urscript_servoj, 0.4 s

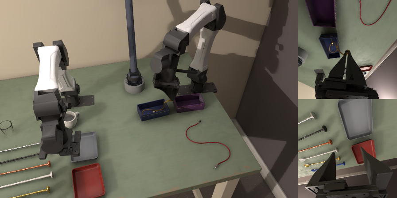R joints 1 25 75 80 92 3, 400 -294 117, 1 -3 -100, 4 100 -3, 75. L joints 51 -13 114 65 91 -43, 238 133 132, 17 -19 -97, 98 -5 18, 6. Camera 1028 -99 924, -71 12 -70, 16 99 0
servoj([0.0229, 0.4287, 1.3143, 1.3892, 1.5975, 0.0590]) # right
rq_move(0) # right
servoj([0.8864, -0.2318, 1.9868, 1.1322, 1.5828, -0.7578]) # left
rq_move(236) # left

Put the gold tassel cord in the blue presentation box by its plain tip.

servoj([0.9504, -0.0701, 1.9969, 1.0759, 1.5750, -0.6137]) # left
rq_move(255) # left
